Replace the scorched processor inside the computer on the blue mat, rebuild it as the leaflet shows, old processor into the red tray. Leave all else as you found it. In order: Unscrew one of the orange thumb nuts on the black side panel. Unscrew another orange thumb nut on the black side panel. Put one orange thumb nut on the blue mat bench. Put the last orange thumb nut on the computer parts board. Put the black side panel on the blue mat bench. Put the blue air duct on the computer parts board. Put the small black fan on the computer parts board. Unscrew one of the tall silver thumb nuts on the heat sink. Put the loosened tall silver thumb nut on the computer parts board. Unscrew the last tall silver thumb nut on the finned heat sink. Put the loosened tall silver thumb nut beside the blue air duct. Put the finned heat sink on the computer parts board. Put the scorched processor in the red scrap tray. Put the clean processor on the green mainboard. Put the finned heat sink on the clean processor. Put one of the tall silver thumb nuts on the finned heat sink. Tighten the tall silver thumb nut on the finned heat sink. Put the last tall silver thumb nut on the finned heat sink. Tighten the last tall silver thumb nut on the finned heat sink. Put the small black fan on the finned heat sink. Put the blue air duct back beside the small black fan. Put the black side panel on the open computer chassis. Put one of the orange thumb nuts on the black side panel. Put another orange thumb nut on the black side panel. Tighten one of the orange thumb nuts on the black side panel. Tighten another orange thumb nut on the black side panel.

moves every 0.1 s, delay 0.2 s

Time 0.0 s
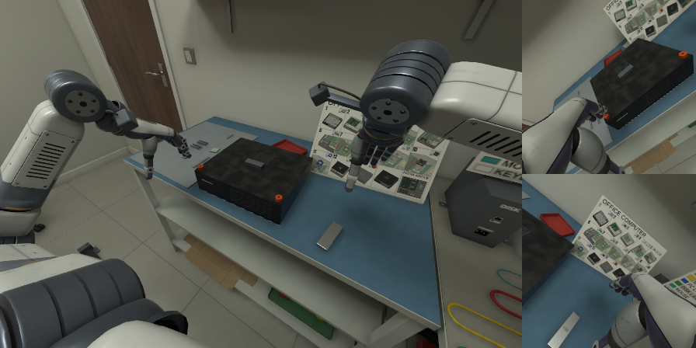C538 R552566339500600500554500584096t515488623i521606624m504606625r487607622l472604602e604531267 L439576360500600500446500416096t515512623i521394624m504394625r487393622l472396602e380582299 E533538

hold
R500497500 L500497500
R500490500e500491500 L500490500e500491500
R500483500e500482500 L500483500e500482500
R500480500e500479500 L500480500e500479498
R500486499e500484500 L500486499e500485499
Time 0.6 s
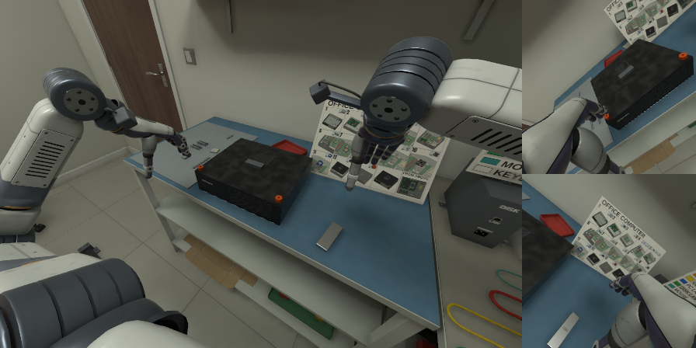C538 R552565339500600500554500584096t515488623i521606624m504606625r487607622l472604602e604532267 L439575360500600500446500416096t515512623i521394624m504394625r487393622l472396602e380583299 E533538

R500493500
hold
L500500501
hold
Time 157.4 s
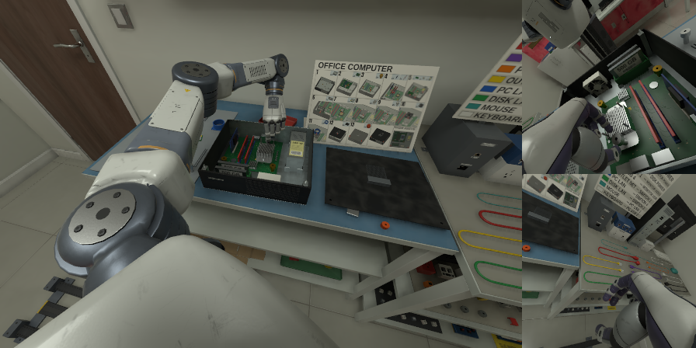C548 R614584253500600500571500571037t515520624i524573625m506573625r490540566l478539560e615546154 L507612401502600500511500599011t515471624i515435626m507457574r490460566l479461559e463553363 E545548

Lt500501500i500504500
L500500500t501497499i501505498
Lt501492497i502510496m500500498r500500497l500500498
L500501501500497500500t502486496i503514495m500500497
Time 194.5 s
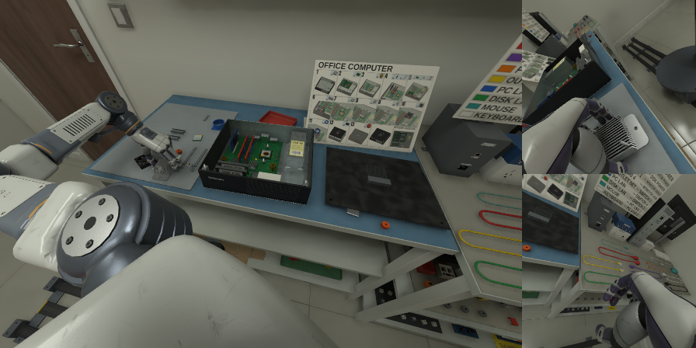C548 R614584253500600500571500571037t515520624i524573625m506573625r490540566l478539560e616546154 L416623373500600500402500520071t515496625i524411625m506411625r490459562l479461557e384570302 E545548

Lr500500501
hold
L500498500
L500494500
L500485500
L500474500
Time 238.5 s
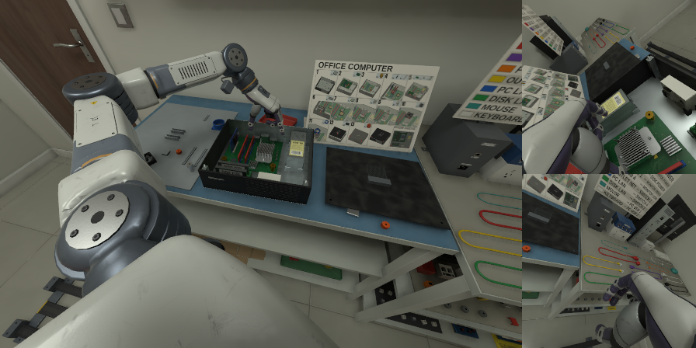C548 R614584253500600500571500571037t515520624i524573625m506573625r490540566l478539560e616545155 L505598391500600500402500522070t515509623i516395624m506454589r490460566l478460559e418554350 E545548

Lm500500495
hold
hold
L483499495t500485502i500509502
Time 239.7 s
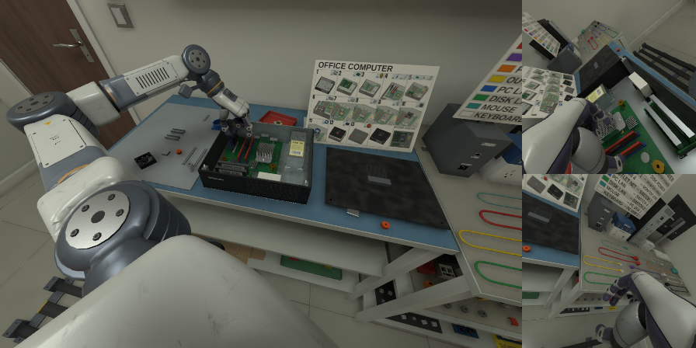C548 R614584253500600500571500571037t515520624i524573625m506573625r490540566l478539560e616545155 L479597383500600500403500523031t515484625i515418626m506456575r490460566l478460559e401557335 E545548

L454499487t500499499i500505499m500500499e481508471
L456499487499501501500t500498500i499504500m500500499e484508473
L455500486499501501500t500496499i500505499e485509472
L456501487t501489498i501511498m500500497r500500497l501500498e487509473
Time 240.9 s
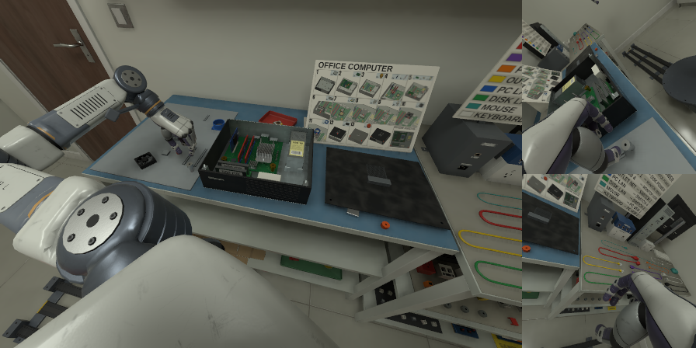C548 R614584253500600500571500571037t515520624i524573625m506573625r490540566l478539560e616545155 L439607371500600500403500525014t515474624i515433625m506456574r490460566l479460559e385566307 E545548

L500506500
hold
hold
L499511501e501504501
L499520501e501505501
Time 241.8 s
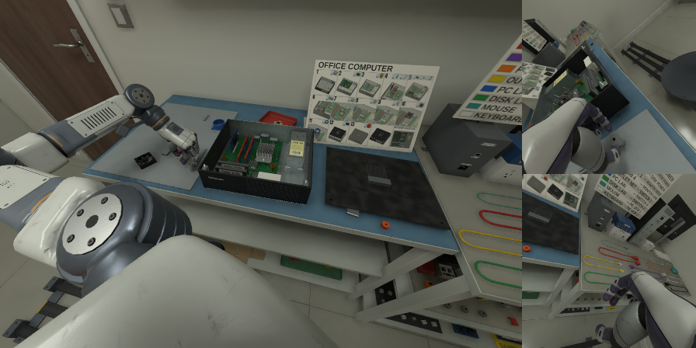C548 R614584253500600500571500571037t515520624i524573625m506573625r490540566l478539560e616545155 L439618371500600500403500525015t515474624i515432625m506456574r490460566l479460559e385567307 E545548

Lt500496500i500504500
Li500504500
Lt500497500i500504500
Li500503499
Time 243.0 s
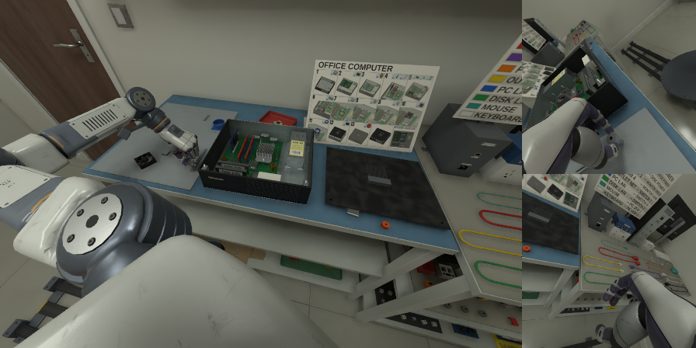C548 R614584253500600500571500571037t515520624i524573625m506573625r490540566l478539560e616545155 L439619371500600500403500525005t515467624i515439625m507456570r490460562l479460556e385568307 E545548

hold
Lm500500497r500499498l500499498
hold
L500496500
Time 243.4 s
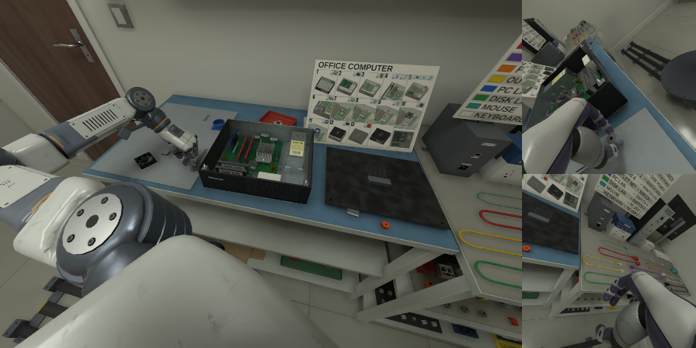C548 R614584253500600500571500571037t515520624i524573625m506573625r490540566l478539560e616545155 L439619371500600500403500525005t515467624i515439625m507456566r490460559l478459553e385568307 E545548

L500490500m500499498r500499499l500499499
L500479500
L500468500
L500460500r499499499l500500499
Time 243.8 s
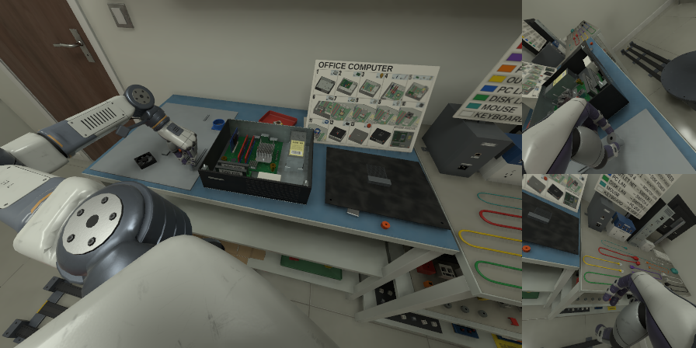C548 R614584253500600500571500571037t515520624i524573625m506573625r490540566l478539560e616545155 L439617371500600500403500525005t515467624i515439626m507455564r490459557l478459552e385567306 E545548

L501457500e502498506
L507460501500493500500
L516464503500480500500
L526473504499466500500
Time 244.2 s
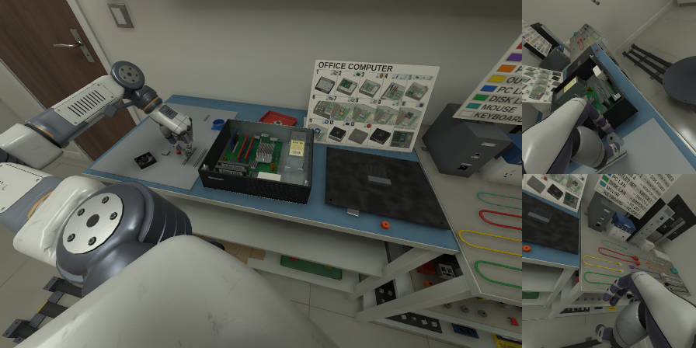C548 R614584253500600500571500571037t515520624i524573625m506573625r490540566l478539560e616545155 L439601371500600500403500524005t515467624i515439626m507455563r490458556l478458551e385566307 E545548

L534485505499455500500e495496487
L538495505500451500500e495495487
L539499505501451500500e497492493
L537500505501453500500e500488503
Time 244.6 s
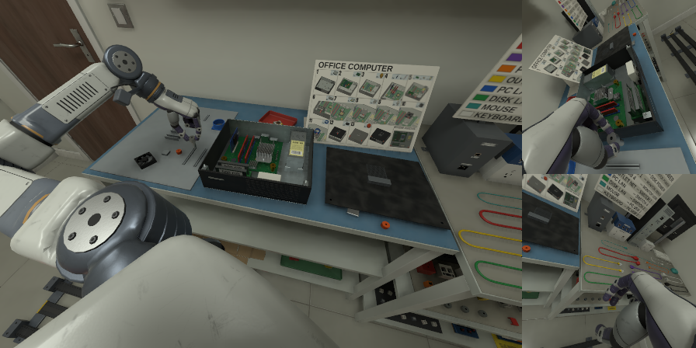C548 R614584253500600500571500571037t515520624i524573625m506573625r490540566l478539560e616545155 L450592373500600499403499476005t515467624i515439626m507455563r490458556l478458551e384565305 E545548

L536500505501455499500e504485513
L535501505501456499500e508488525
L534500505501457499500
L534501504500456500500
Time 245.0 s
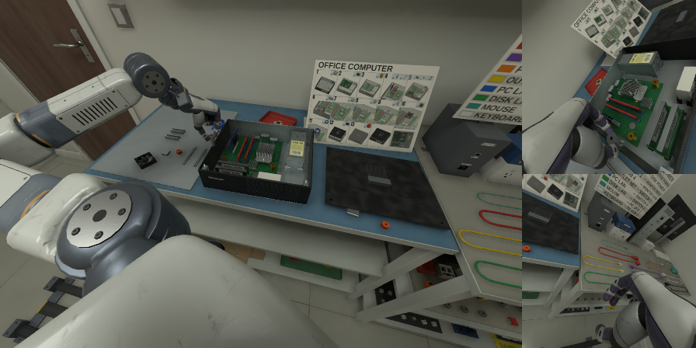C548 R614584253500600500571500571037t515520624i524573625m506573625r490540566l478539560e616546155 L464593375500600500435499424005t515467624i515439626m507455563r490458556l478458551e384561306 E545548

L536499505500455500500
L538500506500451500500
L536500506500454500500
L527500504500466501500
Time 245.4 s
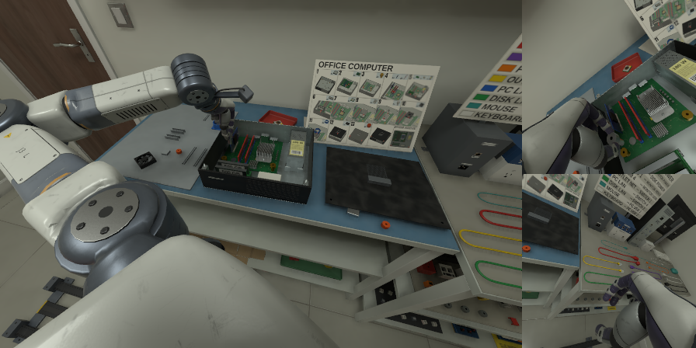C548 R614583253500600500571500571037t515520624i524573625m506573625r490540566l478539560e616545155 L477592377500600500490500401005t515467624i515439626m507455563r490458556l478458551e393556324 E545548

L516500502500478501500
L510500501500484501500
L509500501500486500500e522498515
L511501501499487500500e522497514
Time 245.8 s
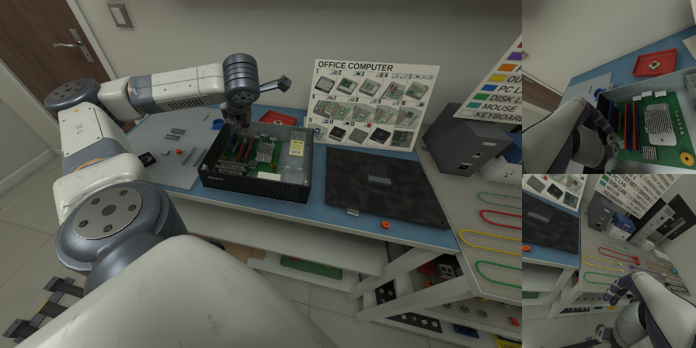C548 R614584253500600500571500571037t515520624i524573625m506573625r490540566l478539560e616545155 L487592378500600500533500405005t515467624i515439626m507455563r490458556l478458551e411555345 E545548

Re499498500 L512501501499487500500e522495514
L512501501499486501500e523489513
Re500502500 L514501502500482500500e526475513
L518503503500477500500e535467514
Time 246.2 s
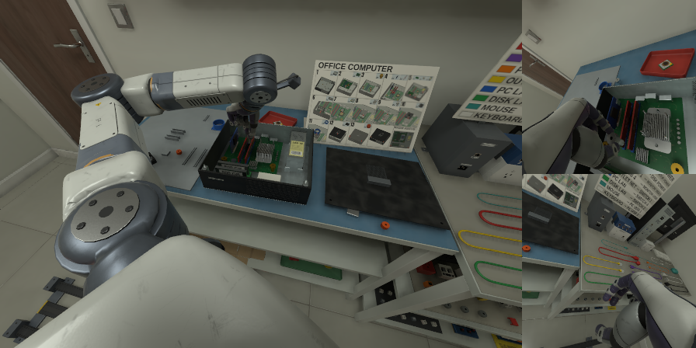C548 R614584253500600500571500571037t515520624i524573625m506573625r490540566l478539560e616545155 L491592378500600500549499413005t515467624i515439626m507455563r490458556l478458551e420555351 E545548

L520505504500473500500e540466513
L521508503500473501500e542473512
L517517503500477501500e536482509
L513526502500483500500e526494507
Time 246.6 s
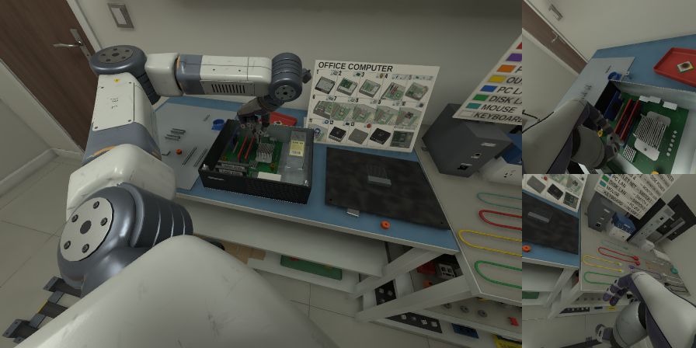C548 R614584253500600500571500571037t515520624i524573625m506573625r490540566l478539560e616545155 L498594380500600500574499433005t515467624i515439626m507455563r490458556l478458551e433544357 E545548

L506533501500491500500
L502533500
L500522500
L500509500
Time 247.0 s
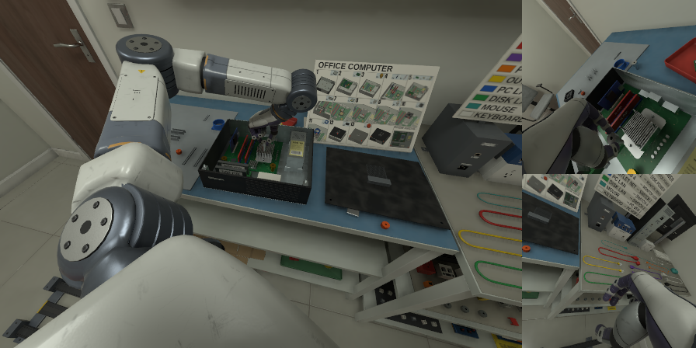C548 R614584253500600500571500571037t515520624i524573625m506573625r490540566l478539560e616545155 L503604380500600500586500449005t515467624i515439626m507455563r490458556l478458551e444540360 E545548

hold
hold
L500501500
L500503500
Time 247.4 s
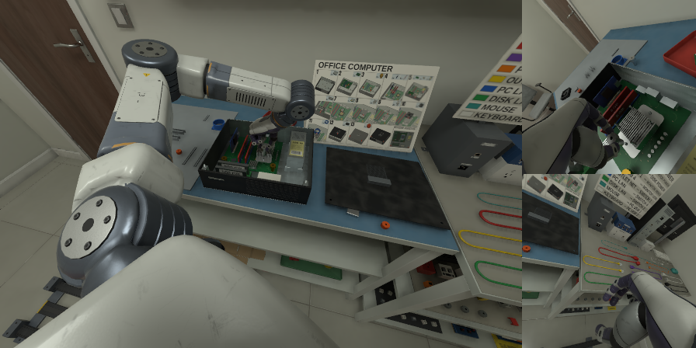C548 R614584253500600500571500571037t515520624i524573625m506573625r490540566l478539560e616545155 L503608380500600500586500449005t515467624i515439626m507455563r490458556l478458551e445542360 E545548

L500506500
L500506500
L500506501
L500506501
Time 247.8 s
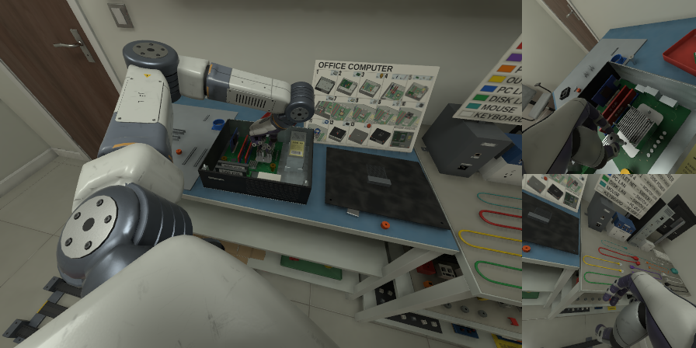C548 R614584253500600500571500571037t515520624i524573625m506573625r490540566l478539560e616545155 L503610380500600500586500449005t515467624i515439626m507455563r490458556l478458551e445543360 E545548

L500507500
L500506500
L500505500
L500504500
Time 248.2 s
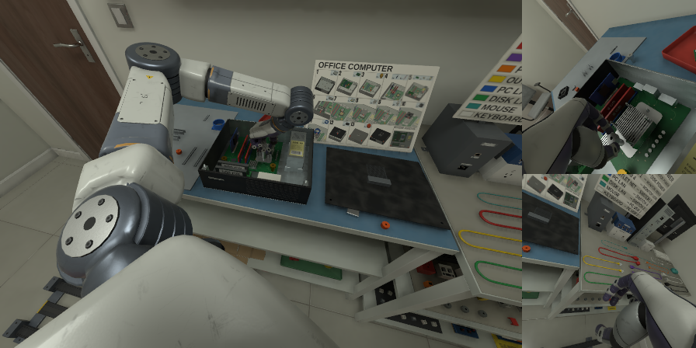C548 R614584253500600500571500571037t515520624i524573625m506573625r490540566l478539560e616545155 L503612380500600500586500449005t515467624i515439626m507455563r490458556l478458551e446544361 E545548

L500504500
hold
L500501500
hold
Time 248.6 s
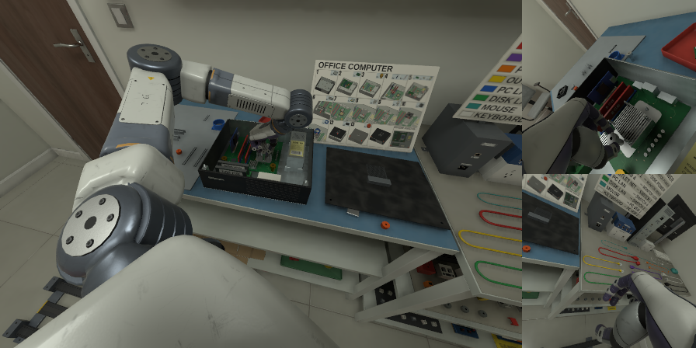C548 R614584253500600500571500571037t515520624i524573625m506573625r490540566l478539560e616545155 L503614380500600500586500449005t515467624i515439626m507455563r490458556l478458551e446545361 E545548

hold
L500501501500524499500
L500501501499549499500e464502490
L500501500500563499500
L500501501500566499500
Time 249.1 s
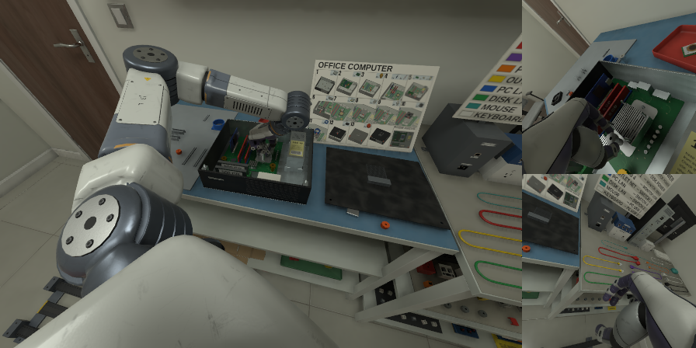C548 R614584253500600500571500571037t515520624i524573625m506573625r490540566l478539560e616545155 L502614381500600500575500434005t514467624i515439626m507455563r490458556l478458551e444545360 E545548

L500501501500564499500
L500501501501562499500
L500501500501559499500
L500501500501554499500
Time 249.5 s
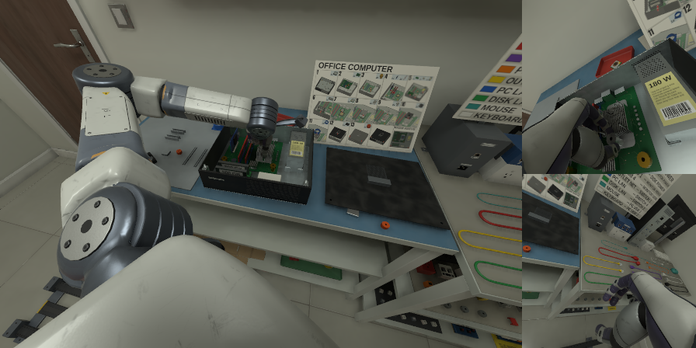C548 R614584253500600500571500571037t515520624i524573625m506573625r490540566l478539560e616545155 L503614381500600499498499400006t515468624i515439625m507455563r490458556l478458551e423550352 E545548

L501501501500550499500
L501501501500547499500
L500501501500545499500
L500501501500544499500
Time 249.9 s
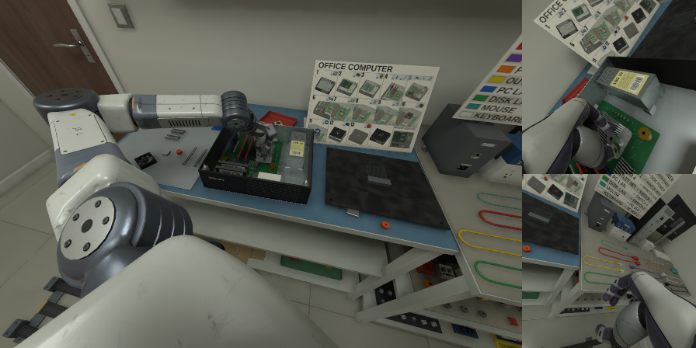C548 R614584253500600500571500571037t515520624i524573625m506573625r490540566l478539560e616545155 L503614381499600500431499427006t515468624i516440625m507455563r490458556l478458551e407557341 E545548

L501501501500544499500
L501501501500543499500
L501501501500545500500
L501501501500549500500
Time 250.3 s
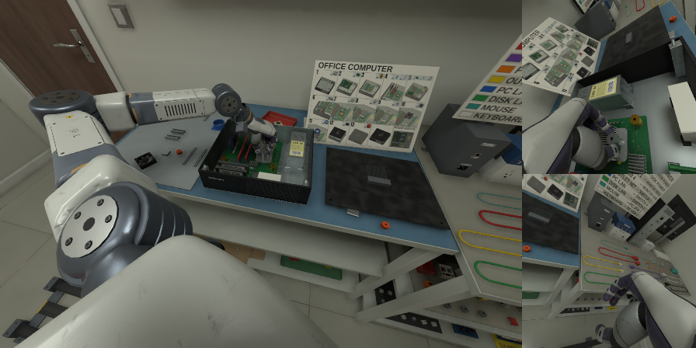C548 R614584253500600500571500571037t515520624i524573625m506573625r490540566l478539560e616545155 L503614381500600500402500478006t516468624i516440625m507455563r490458556l478458551e406558340 E545548

L501501501500554500500
L501501500500559500500
L501501500500563500500e552487530
L501501500500566501500
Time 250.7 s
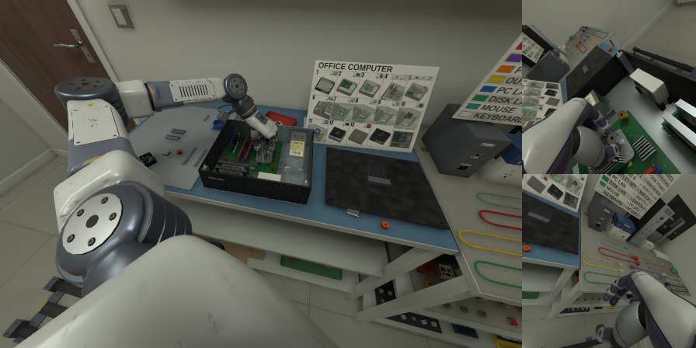C548 R614584253500600500571500571037t515520624i524573625m506573625r490540566l478539560e616545155 L503614381501600500410501543006t517468624i516440625m507455563r490458556l478458551e415554348 E545548

L501501500500566501500
L501501500500566501500t498486496i502514495r500499499e556493519
L500501500500566501500e552489514
L500501500501567502500
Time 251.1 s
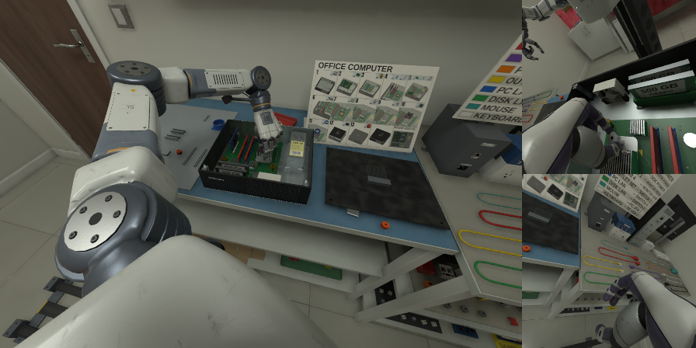C548 R614584253500600500571500571037t515520624i524573625m506573625r490540566l478539560e616545155 L503614381502600500475500597005t517467624i515439625m507455563r490458556l478458551e434551358 E545548

L501500500501564502500t498489497i502511496e537490506
L501496500501545502500t500496499i501505499
L501490501500518501500t501501500i500499500
L500490501500483501500t500503500i499498500
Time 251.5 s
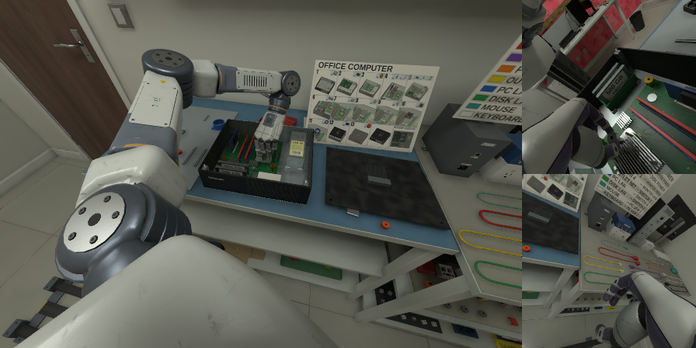C548 R614584253500600500571500571037t515520624i524573625m506573625r490540566l478539560e616545155 L503614380502600499557499582005t517467624i515438625m507455563r490457556l478458551e451547362 E545548

L499493501500455501500t500505500i499496500e481502497
L498499501500438501500i500496500m500500501r500500501e469505495
L499500501499434501500t499503500m500500502r500501502l500501501
L499500500499434501500t499502500m500501507r500502506l501502505
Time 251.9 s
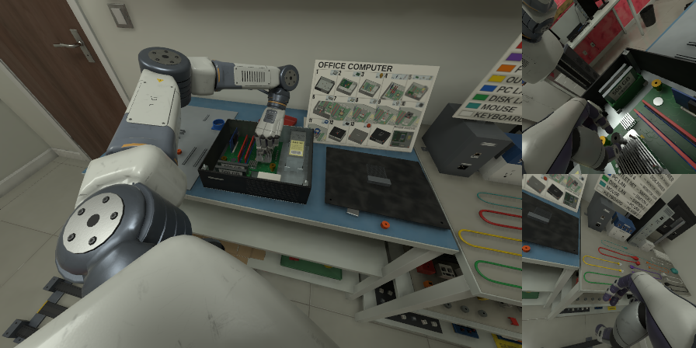C548 R614584253500600500571500571037t515520624i524573625m506573625r490540566l478539560e616545155 L503611381501600500531500595011t517471624i515435626m507455563r490457556l478458551e450546362 E545548

L499500499499434500500m500501504r500501504l501501504e445508481
L499500499500434500500t499501500m499501507r500501506l501501506
L499500499500434500500m499500505r500501505
L499500499500438500500t499500500m500500505r500501505l500501504
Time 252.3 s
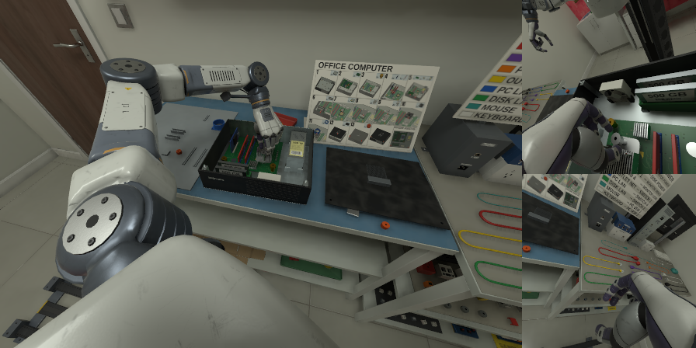C548 R614584253500600500571500571037t515520624i524573625m506573625r490540566l478539560e616545155 L503611381500600500445500584014t516473624i515433626m507456568r490459561l478460555e433549357 E545548

L500499500500442499500m500500502r500500502l500500502
L500500499500446499500m500500502r500500501
L500500499500451499500
L500500499500454500500
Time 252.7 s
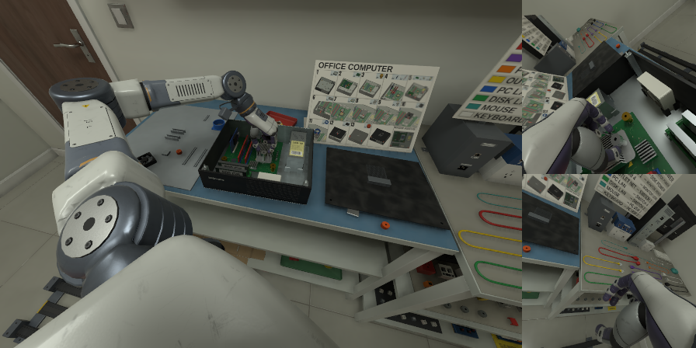C548 R614584253500600500571500571037t515520624i524573625m506573625r490540566l478539560e616545155 L503612381500600499401500516014t515473624i515433626m506457573r490460566l478461559e413554346 E545548

L501500499500456500500
L501499500501456500500
L501500500500456500500
L500500500500454500500
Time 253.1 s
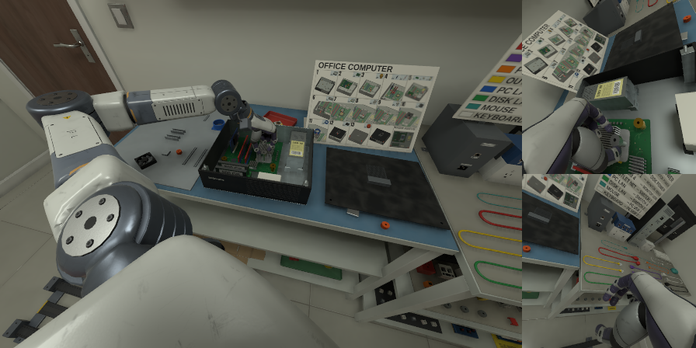C548 R614584253500600500571500571037t515520624i524573625m506573625r490540566l478539560e616545155 L503612380500600499410500456013t515473624i515433626m506457574r490460566l478461559e405558340 E545548

L500500500500452500500
L501500500500450501500
Re500501500 L501500501500445501500e540482530
L501500501500440501500
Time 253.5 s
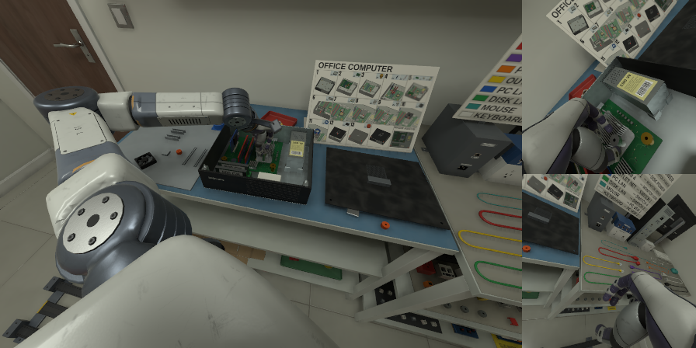C548 R614584253500600500571500571037t515520624i524573625m506573625r490540566l478539560e616545155 L503611380501600499454500411014t515473624i515433626m506457574r490460566l478461559e408557342 E545548

L500499502500437501500e558475532
L500501500499435501500
L500500500499434502500
L500500499499437502500t500495500i500506500e552491517
